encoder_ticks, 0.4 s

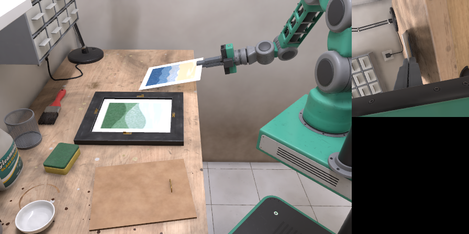R joints 37 15 53 87 -70 -7 27, 594 -8 62, 76 59 -26, -20 -16 -97, 0. Torso joints 522. Camera -149 849 612, 58 -56 -59, -70 -72 0
2472,2220,2651,3043,1250,1970,2361,0,522

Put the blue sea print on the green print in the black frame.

2456,2155,2643,3095,1258,1968,2379,0,522
